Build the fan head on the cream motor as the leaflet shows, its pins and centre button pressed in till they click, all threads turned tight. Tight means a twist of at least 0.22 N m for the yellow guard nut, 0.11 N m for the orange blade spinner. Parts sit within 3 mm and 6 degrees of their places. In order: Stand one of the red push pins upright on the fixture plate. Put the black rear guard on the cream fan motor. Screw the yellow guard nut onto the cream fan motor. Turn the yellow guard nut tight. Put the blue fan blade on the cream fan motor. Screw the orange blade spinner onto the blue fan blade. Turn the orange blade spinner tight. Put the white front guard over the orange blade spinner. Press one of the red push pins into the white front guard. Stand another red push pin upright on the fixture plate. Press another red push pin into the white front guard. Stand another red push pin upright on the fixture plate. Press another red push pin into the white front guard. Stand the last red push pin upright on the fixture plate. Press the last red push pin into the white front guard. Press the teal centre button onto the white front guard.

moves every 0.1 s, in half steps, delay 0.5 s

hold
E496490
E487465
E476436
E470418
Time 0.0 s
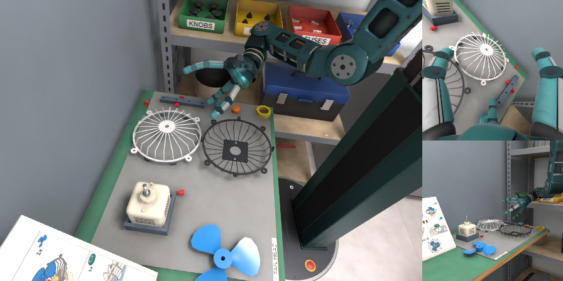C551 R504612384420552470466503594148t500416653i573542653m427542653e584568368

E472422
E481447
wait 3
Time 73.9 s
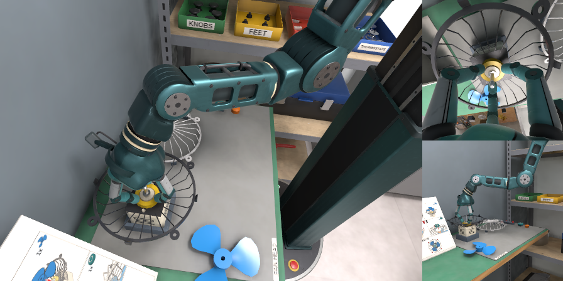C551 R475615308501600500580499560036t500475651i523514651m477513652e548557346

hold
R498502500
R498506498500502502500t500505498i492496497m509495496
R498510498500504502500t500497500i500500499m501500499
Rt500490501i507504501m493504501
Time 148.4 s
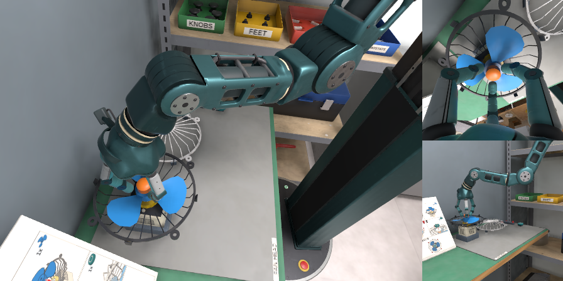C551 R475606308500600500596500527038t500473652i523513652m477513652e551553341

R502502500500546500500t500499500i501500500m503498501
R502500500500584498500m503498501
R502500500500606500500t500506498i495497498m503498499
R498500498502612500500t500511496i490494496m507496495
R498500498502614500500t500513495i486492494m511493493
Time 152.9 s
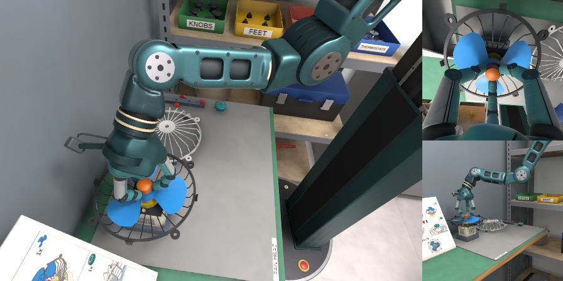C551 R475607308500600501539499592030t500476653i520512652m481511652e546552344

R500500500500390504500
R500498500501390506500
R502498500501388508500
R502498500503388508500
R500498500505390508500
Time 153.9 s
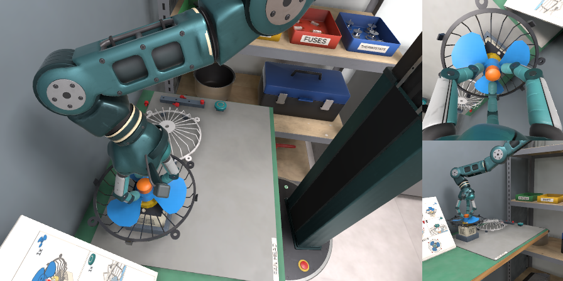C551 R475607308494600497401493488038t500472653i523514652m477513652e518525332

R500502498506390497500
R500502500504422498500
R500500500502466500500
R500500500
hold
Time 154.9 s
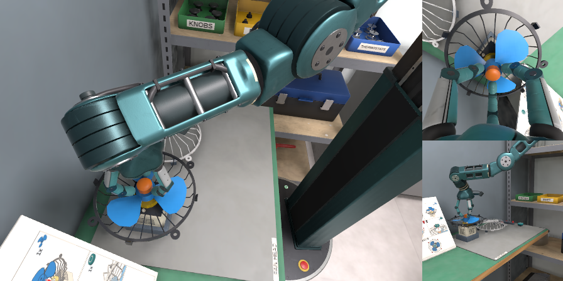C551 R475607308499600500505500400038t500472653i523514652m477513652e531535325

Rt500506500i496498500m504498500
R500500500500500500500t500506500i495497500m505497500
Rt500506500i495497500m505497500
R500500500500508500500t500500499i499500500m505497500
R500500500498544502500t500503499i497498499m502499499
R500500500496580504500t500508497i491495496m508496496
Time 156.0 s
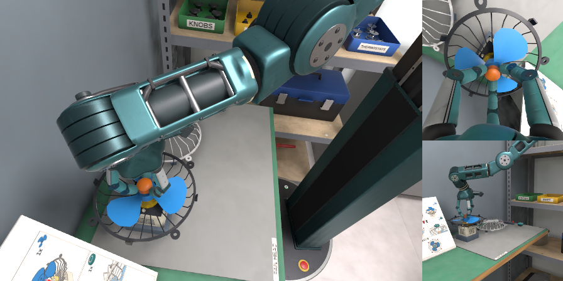C551 R475607308499600499498499400026t500479653i520511653m482510653e529532324

R498498500492604495500
R498498500495604493500
R498498500497604494500
R498498500497604494500
R498498500497602494500
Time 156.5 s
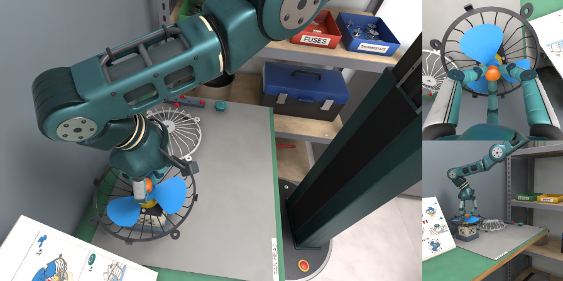C551 R475607308493600497419493442023t500481653i518510653m483510652e519523327

R498498500499592494500
R500498500500582496500t500511495i489493494m511493494
R500498500500568500500t500512495i487492493m512492493
R500498500498554500500t500514494i486491492m514491492
R500498498498532500500t500515493i485490491m515490491
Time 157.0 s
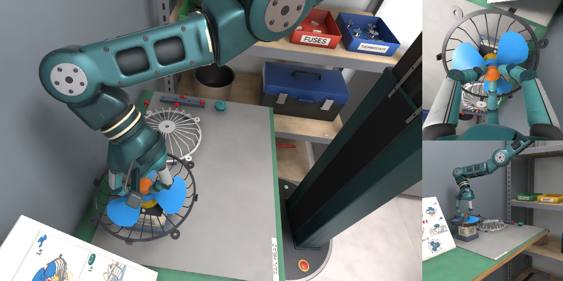C551 R475607308497600500410497544023t500481653i518510653m483510652e521530336

Rt500515493i484490491m515490491
Ri483489491m515490492
Ri483489491m515490492
R498498502500504502500
R498498502502526502500
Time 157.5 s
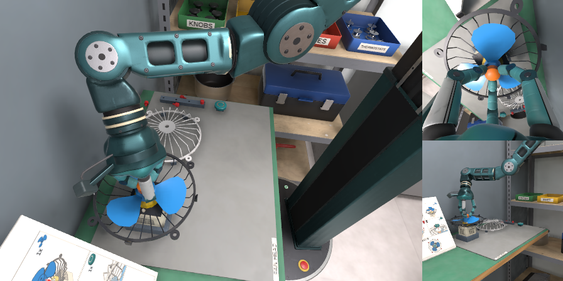C551 R475607308500600500456500590023t500480653i518510652m483510652e531541342

R498498502502548500500
R498498502500558500500
R498498502500556500500
R500498504500536500500
hold
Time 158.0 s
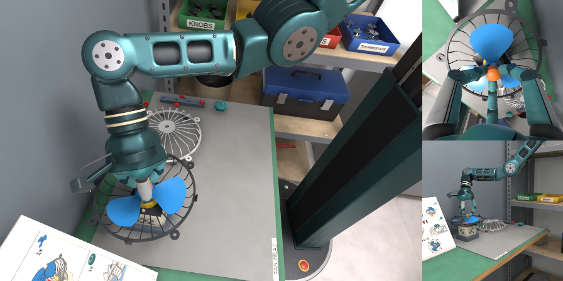C551 R475607308501600500465501594022t500482652i518511653m484509652e532543343

hold
Rt500510496i488493494m513492493
Rt500503499i496497498m505497498
Rt500499500i501500500m499500500
Rt500499500
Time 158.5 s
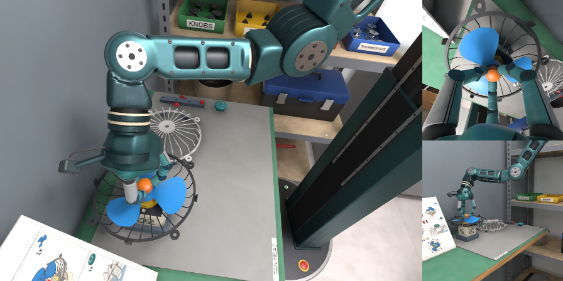C551 R474607308500600500506500600023t500482652i517510652m482511653e539548344

Rt500499500i501501500m498501500
Rt500499499i501501500m498501500
Rt500495499i504503500m495503500
Rt500493499i505503499
Rt500495500i503502500m498501500
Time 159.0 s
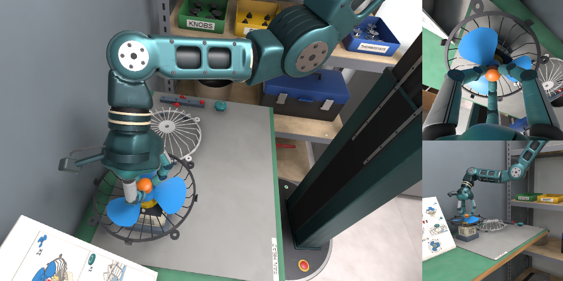C551 R475607308500600500507500600026t500479653i519511653m481511653e539548344

Ri501501500
hold
hold
R502476504500502502500t500495500i505503500m495503499
R505456514497504508500t500489500i510506500m490506499
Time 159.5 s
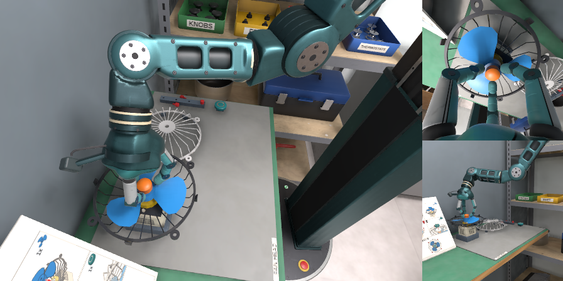C551 R475607308500600500508500600038t500473652i523513652m476514653e539548344

R513468537490508525500t500485500i513508500m486508500
R523490562482512541500t500483500i515509500m485509500
R529500581482516549500t500483500i515509500m484509500
R532500591486520547500t500483500i516509500m484509500
R533500599491526537500t500483500i516509500m484509500
R531502603494528526500t500483500i516509500m484509500
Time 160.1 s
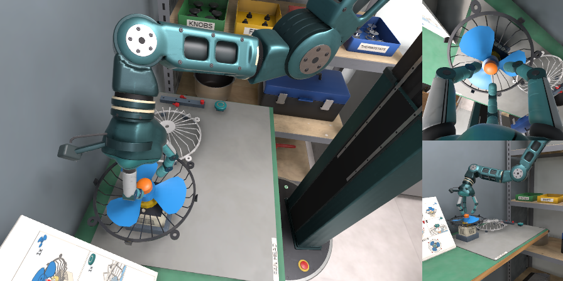C551 R475602309497600499509501600049t500467652i528516653m472516652e542549345

R527502605499530506500t500484500i515509500m485509500
R525502605503530486500i510506499
R523500600503530468500
R520500594502528456500
R517502582502524452500
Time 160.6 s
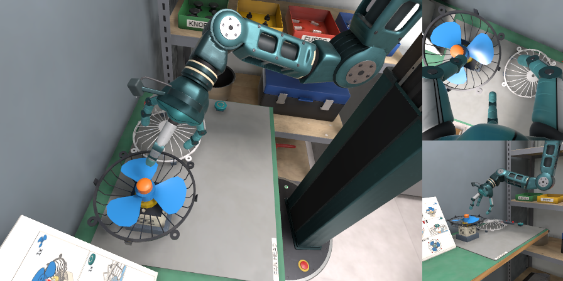C551 R482600330459591490521520596104t500439653i552530653m448530653e574561357

R514502567500522454500
R508500545499516464500
R504500526498508476500
R503502510499502488500
hold
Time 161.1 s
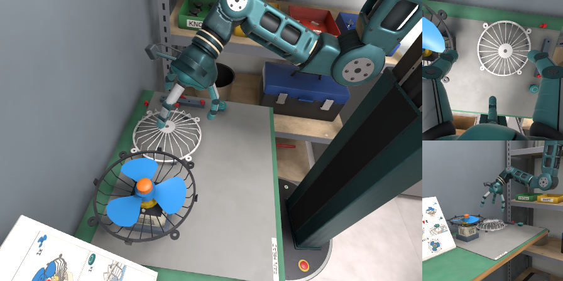C551 R490600360476597500551512585137t500423653i567539652m433539653e577561359

hold
hold
B501500500
B510500500
B524500500
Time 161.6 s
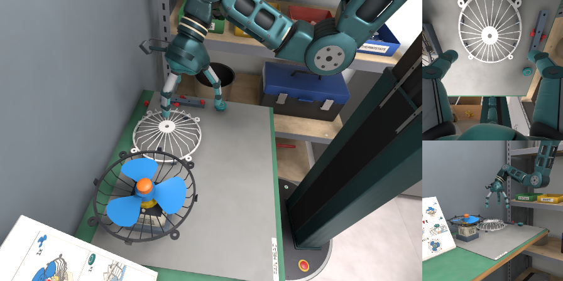C551 R492601369500600500560500580138t500423653i567539652m433539653e564559364

B534500500
B533500500
R490504501 B522500501
hold
hold
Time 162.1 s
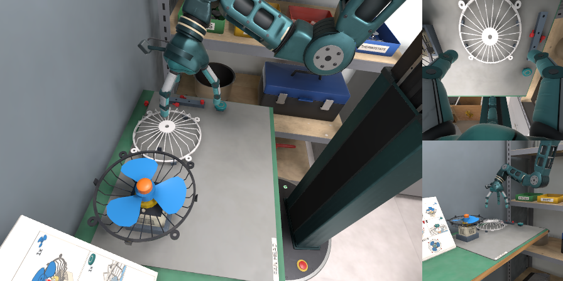C551 R490600368499600500560500580138t500423653i567539652m433539653e563559364

hold
hold
hold
hold
hold
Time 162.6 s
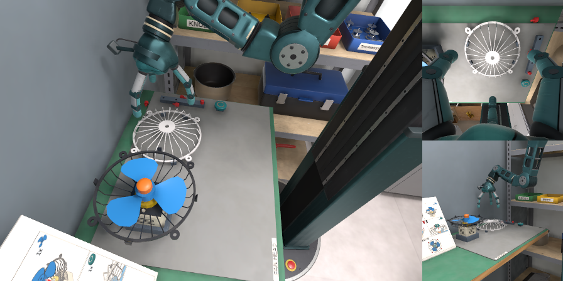C551 R476602368501600500560499580138t500423653i567539652m433539653e549559364

hold
hold
hold
R498504500
R496518500e500516500
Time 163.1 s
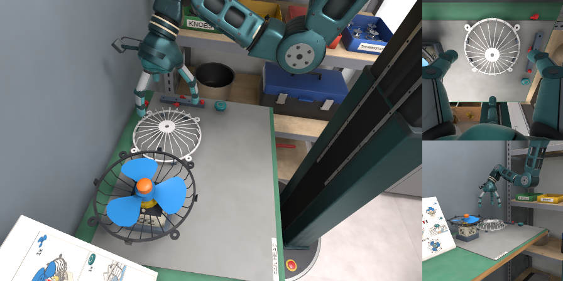C551 R477601368500600500560500580138t500423653i567539652m433539653e550559364

R498534500e500534500
R500546500e500544500
R502552500e502544500
R502548500e502542500
R500542500e500540500
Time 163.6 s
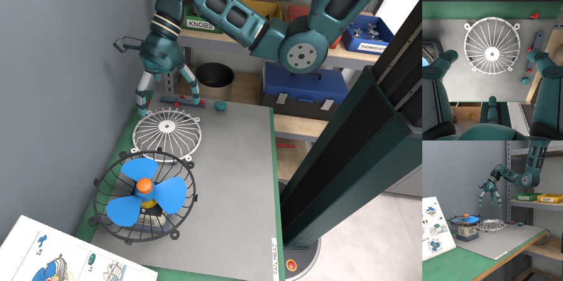C551 R478601368500600500560500580138t500423653i567539652m433539653e550559364

R498538500e498540500
R498536500e498540500
R500526500e496540502
hold
hold
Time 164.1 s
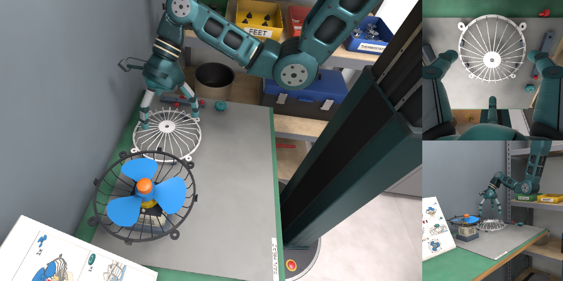C551 R478614368500600500560500580138t500423653i567539652m433539653e550570364

hold
hold
R500502500
hold
hold
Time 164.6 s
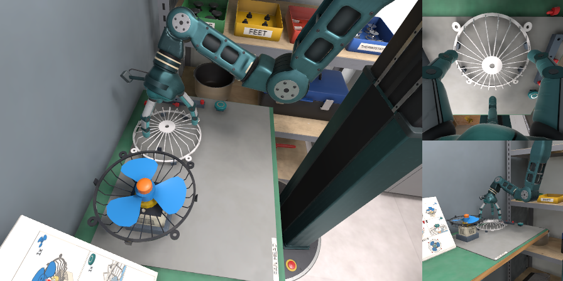C551 R478620368500600500560500580138t500423653i567539652m433539653e550579364

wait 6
R498520498
R496538498
R498542498
R498536500
R500530500
R500524500
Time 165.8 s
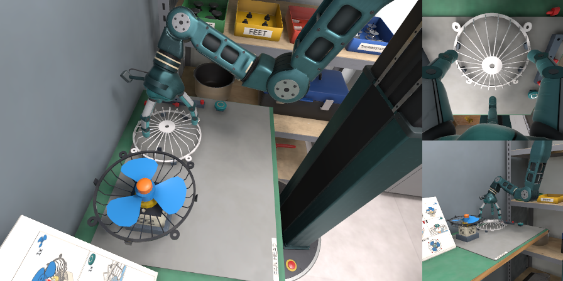C551 R478621368500600500560500580138t500423653i567539652m433539653e550579364

R500514500
hold
hold
hold
Rt500506500i495497500m504498500
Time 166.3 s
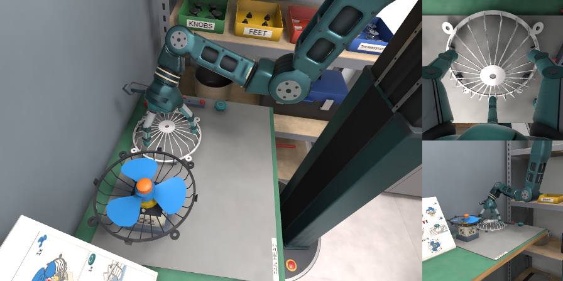C551 R477630368500600500560500580138t500423653i567539652m433539653e551579363

Rt500512500i490494500m509495500
Rt500511500i490494500m509495500
Rt500507500i496497500m509495500
Rt500504500i495497500m503498500
Rt500503500m503498500
Rt500496500i496497500m503498500
Rt500501500i491495500m509495500
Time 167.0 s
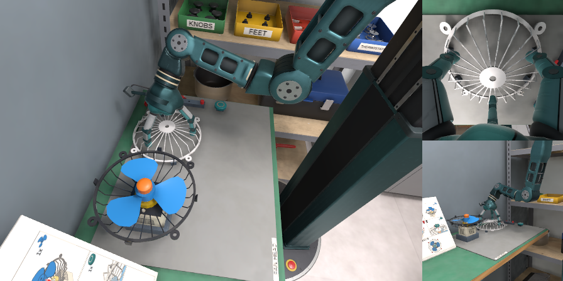C551 R477632368500600500560500580126t500429653i562536652m438536653e551579363

Rt500507500i486492500m514492499
Rt500510500m513492499
R500484500t500509500i493496500m507496500
R500458500t500505500i499499501m501499501
R500430498502502504500t500502500i501501501m498501501
